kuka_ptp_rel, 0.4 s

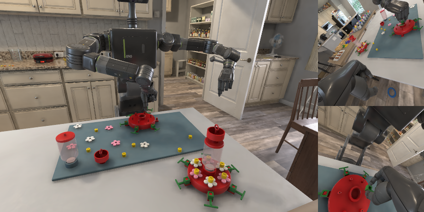R joints 83 17 -100 83 122 -79 -96, 361 -1 101, 0 0 -100, -91 41 0, 5, tips 15 32 124, 16 58 125, 7 44 65, -10 42 57, -22 41 52. L joints 36 85 -41 100 108 -55 -40, 413 414 164, 0 -1 -100, -70 71 0, 16, tips 15 -25 125, 15 -69 125, 6 -43 74, -10 -41 65, -22 -39 60. Torso joints 331. Base. Camera 1160 -195 462, -87 29 -39, 31 95 2

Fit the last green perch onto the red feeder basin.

R: PTP_REL {A1 -2.76, A2 -15.19, A3 -2.51, A4 -18.73, A5 -1.94, A6 -10.21, A7 -18.66}
R: GRIP(0.0)
L: PTP_REL {A1 0.13, A2 -0.02, A3 0.04, A4 0.30, A5 -0.32, A6 -0.06, A7 0.45}
L: GRIP(16.1)
